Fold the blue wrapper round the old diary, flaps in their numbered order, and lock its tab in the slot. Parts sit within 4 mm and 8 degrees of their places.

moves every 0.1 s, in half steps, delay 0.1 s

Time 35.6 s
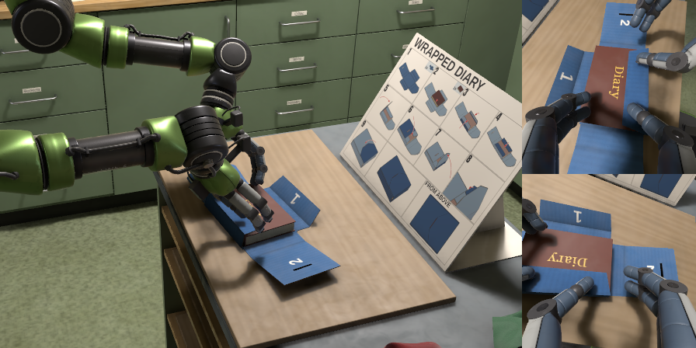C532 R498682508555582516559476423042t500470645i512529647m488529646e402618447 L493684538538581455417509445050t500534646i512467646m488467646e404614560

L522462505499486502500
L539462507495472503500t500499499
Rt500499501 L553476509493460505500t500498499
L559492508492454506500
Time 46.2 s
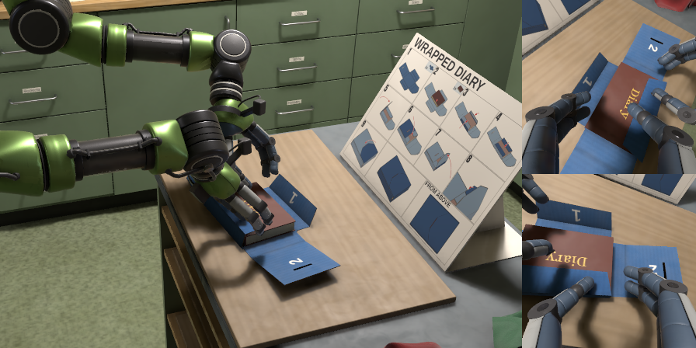C532 R498683508554582516559477423041t500470645i512529647m488529646e402618447 L499679537544582462437498423051t500535646i512467646m488467647e402615560

Rt500494502 L461522503512534489500
L473526503511526491500
R497502497 L483524504507518492500
R497484485498498499500 L492518503
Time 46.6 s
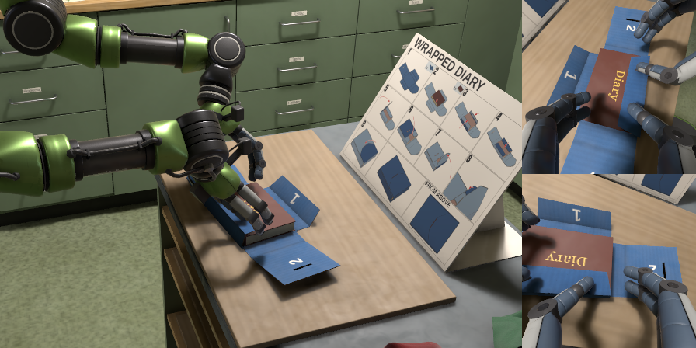C532 R498683508554582516559477423042t500470646i512529647m488529646e402618447 L492682538540582458422507438051t500535646i512467646m488467647e400615560

R502464464503494497500t500495501 L496512502501504498500
R510464427507484492500t500498500
R522478395512472486500t500503499 Lt500499500
R529498372514464483500t500504499
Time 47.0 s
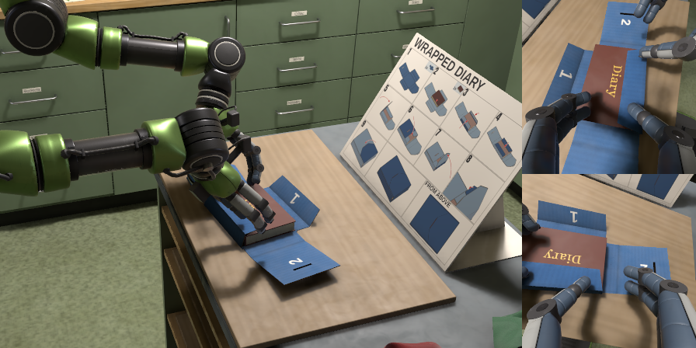C532 R499679503555581519561477424046t500465647i512529647m488529646e399618447 L491684538540581457419509442051t500535646i512467646m488467647e401615560

R532508364518460482500t500504499
R536516370517462483500
R534528384516468485500
R531544415509478489500
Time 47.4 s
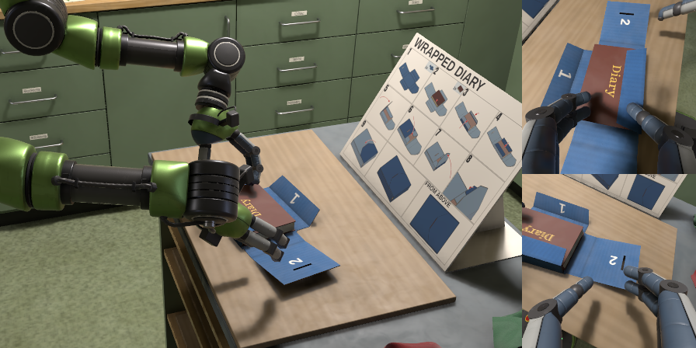C532 R504679481556573539574477437042t500469646i512529647m488529646e401618450 L491684538539581457419509442049t500534645i512467646m488467647e401615560

R524554447
R515550476
R506536490
R500520497
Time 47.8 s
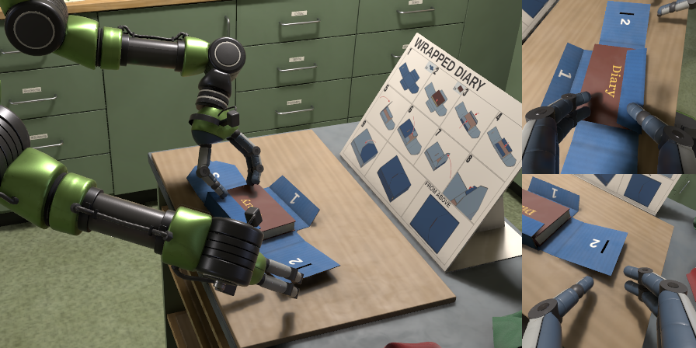C532 R509687470555568548579476443042t500470646i512529647m488529646e411618449 L491684538539581457419508442050t500534645i512467646m488467647e401615560

hold
Lt500501500
hold
hold
R499470502
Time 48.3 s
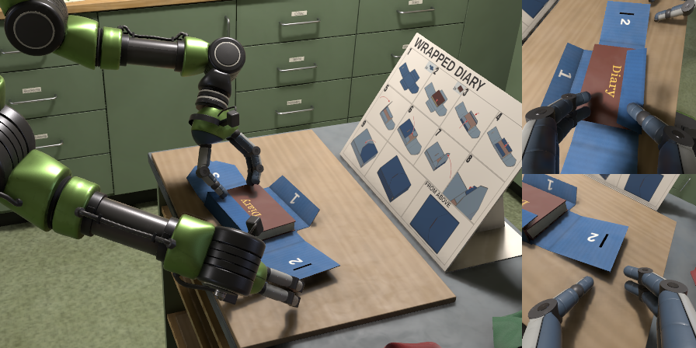C532 R509690470555569548579476443042t500470646i512529647m488529646e412618449 L491684538539581457419509442050t500534645i512467646m488467647e401615560

R496442507500502500500
R488426532497508503500
R479432564493516508500
R470454596488524511500
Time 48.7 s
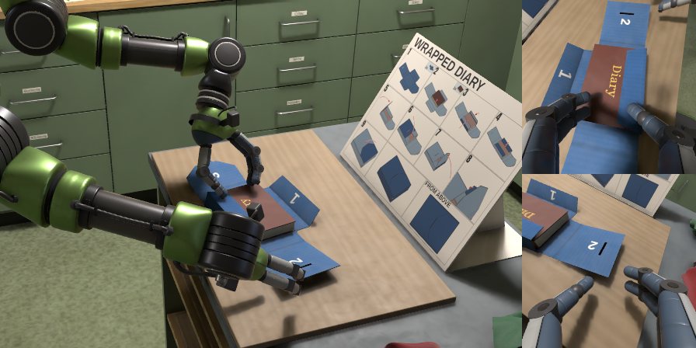C532 R509683471555569546578476442042t500470646i512529647m488529646e409618449 L491684538539581457419508442050t500534645i512467646m488467647e401615560

R465474615487530512500
R461490625487532512500
R463496626487532512500
R465500620488530514500 Lt500501501
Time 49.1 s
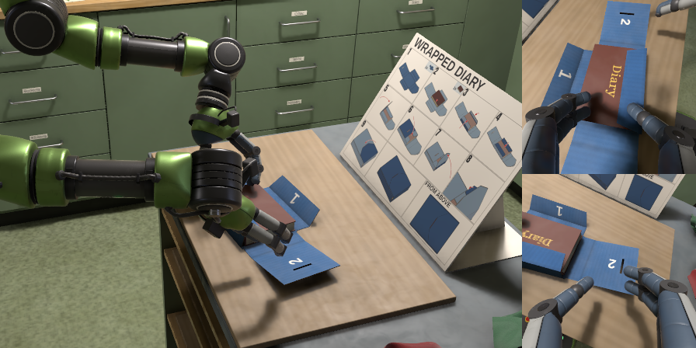C532 R504677488556576532570476432042t500470646i512529647m488529646e400618449 L491684538539581457419509442050t500534645i512467646m488467647e401615560

R468508607490526512500
R476518574493518508500
R486526541
R493528515
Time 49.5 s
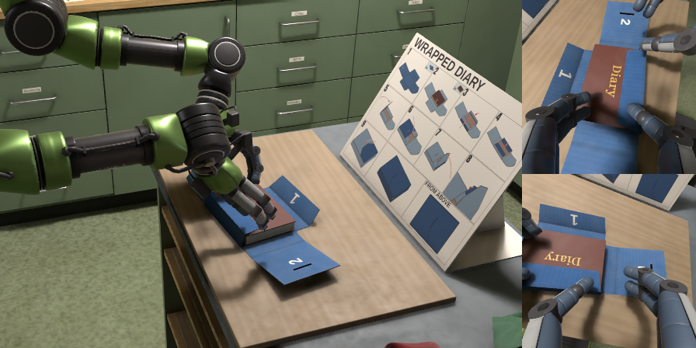C532 R499678506555582517560476424042t500470646i512529647m488529646e401618447 L491684538539581457419509442050t500534646i512467646m488467647e401615560

R496526505 L497502500
R499520502 L502488501
R500512500500500500500 L506472502501498498500
R498506499 L524462505499486502500
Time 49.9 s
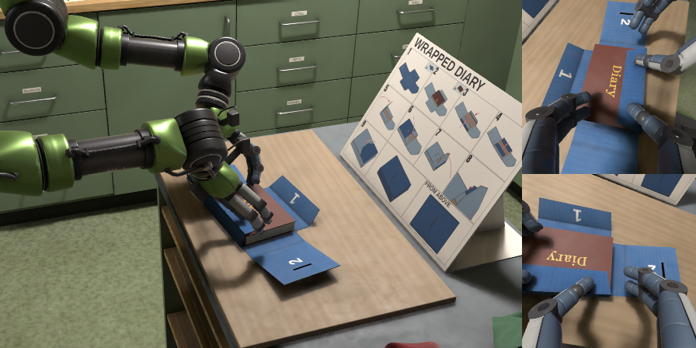C532 R498683508555582516559476423042t500470646i512529647m488529646e402618447 L491684538539582457419509442050t500534646i512467646m488467647e401615560

L543464508495472503500t500499499
Rt500499500 L557478510492460506500
L565492511490454505500
Rt500498500 L565502511489452506500
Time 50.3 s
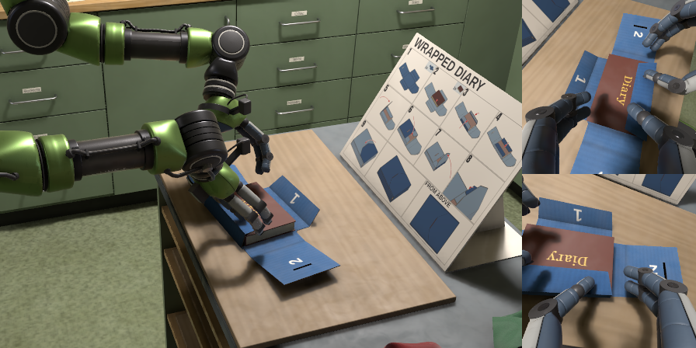C532 R498683508555582517559476423041t500471645i512529647m488529646e402618447 L497678539543581461427506432050t500534645i512467646m488467647e402615560

L566504509490452505500
Rt500498501 L563504509490452505500
L564504508490452505500
Rt500498501 L565506511490450505500
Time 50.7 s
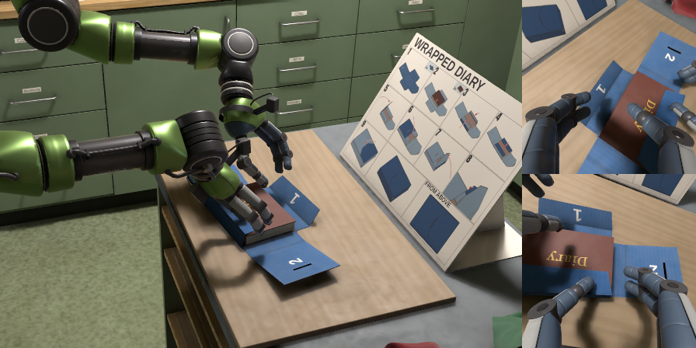C532 R498683508554582517559477423041t500471645i512529647m488529646e402618447 L509679541550581469449499414050t500534645i512467646m488467647e407613561

L563512509490452505500
L549528508492464503500
Rt500497501 L530546505495476503500
L513548503
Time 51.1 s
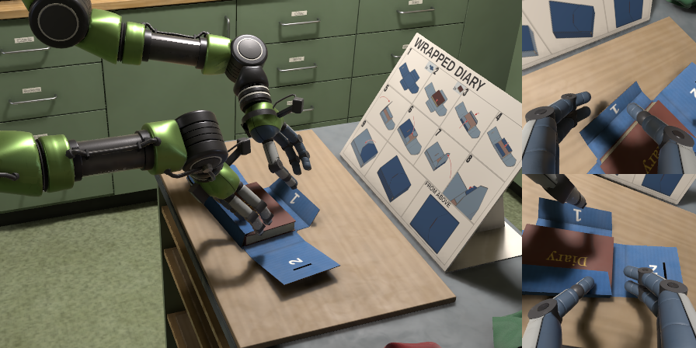C532 R498683508555582517559477423041t500471645i512529647m488529646e402618447 L520681543554581479473493404050t500534645i512467646m488467647e412611561

L503538500
L500520500
hold
hold
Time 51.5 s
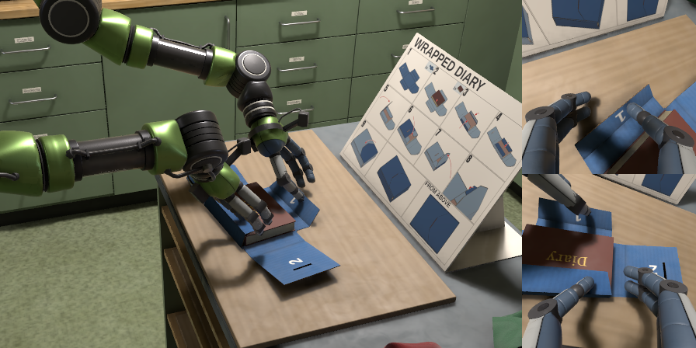C532 R498683508554582517559477423041t500470645i512529647m488529646e402618447 L521688543554582481478491403050t500534645i512467646m488467647e416610561

hold
Rt500497501 L485498493
R495504496 L475498486500502500500
L464498480500504500500
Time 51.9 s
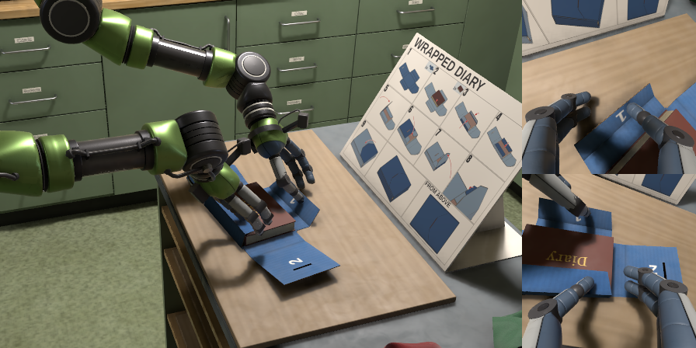C532 R498683508555582517559477423041t500470645i512529647m488529646e402618447 L521689543555582481478491403050t500534645i512467646m488467647e416610561

R493504496 L464496480500506500500
R493506496 L466492484500510500500
R491506495 L469486487500514500500
R491504495 L472484489500516500500
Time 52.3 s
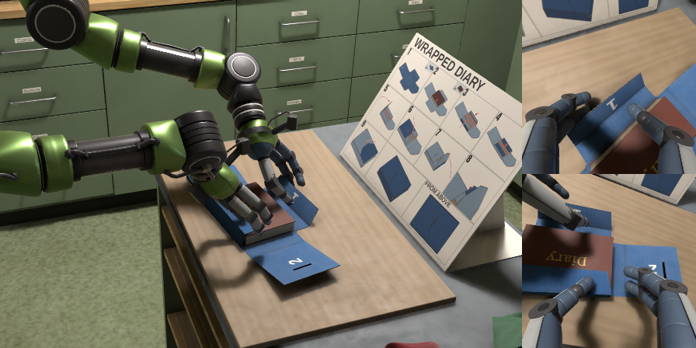C532 R498683508555582517559476423041t500470646i512529647m488529646e401618447 L516688540554582479475492403050t500534645i512467646m488467647e410612560

R491504495 L474482491500518500500
L472480492501520498500
Rt500496500 L471480494501522498500
L471482494504522498500
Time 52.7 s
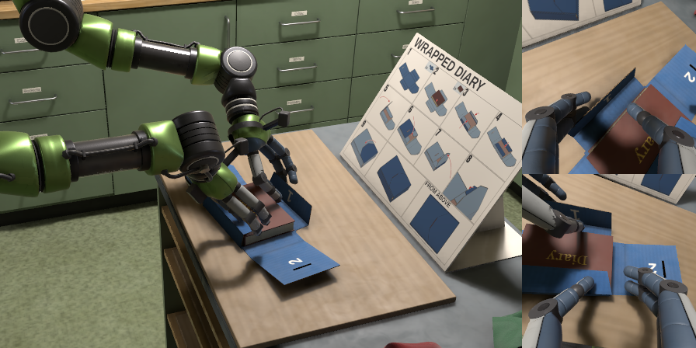C532 R497683507555582517559476423041t500470646i512529647m488529646e401618447 L511685538552582474466492406050t500534645i512467646m488466647e407613560

L473484495504522498500
L476486495504520498500
L479490497503518500500
L486492498m500503499
